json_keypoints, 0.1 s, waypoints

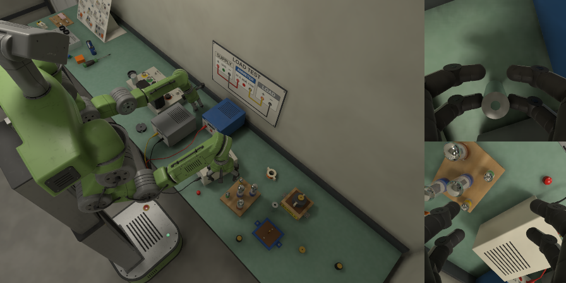R 424 -322 200, 9 -4 -100, -70 71 -9, 77, tips 18 -46 147, 18 47 147, -18 46 146, -18 -46 147. L 673 143 69, 32 -12 -94, -34 -94 0, 20, tips 18 18 131, 18 -17 130, -18 -20 132, -18 21 132. Base. Camera 33 -676 1245, 37 41 -83, 74 -67 0
{"right": {"points": [412.9, -318.0, 319.1, 457.7, -356.4, 203.9, 389.5, -288.0, 195.4], "thumb": [18.2, -46.3, 146.8], "index": [18.4, 46.6, 146.9], "middle": [-18.4, 45.9, 146.4], "ring": [-18.4, -46.4, 146.9]}, "left": {"points": [634.3, 157.1, 181.5, 666.3, 124.4, 68.8, 679.8, 161.8, 68.8], "thumb": [18.4, 18.3, 130.6], "index": [18.4, -17.5, 130.4], "middle": [-18.4, -19.7, 131.7], "ring": [-18.4, 20.6, 131.8]}, "base": [0.0, 0.0, 0.000]}

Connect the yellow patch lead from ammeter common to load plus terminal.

{"right": {"points": [412.2, -318.7, 319.5, 457.1, -357.1, 204.4, 389.0, -289.1, 195.7], "thumb": [18.2, -46.2, 146.8], "index": [18.4, 46.3, 146.9], "middle": [-18.4, 45.5, 146.1], "ring": [-18.4, -46.0, 147.0]}, "left": {"points": [627.2, 149.4, 261.4, 659.5, 116.9, 148.7, 673.2, 154.5, 148.9], "thumb": [18.4, 18.4, 130.9], "index": [18.4, -17.9, 131.1], "middle": [-18.4, -13.7, 128.6], "ring": [-18.4, 13.6, 128.8]}, "base": [0.0, 0.2, 0.000]}
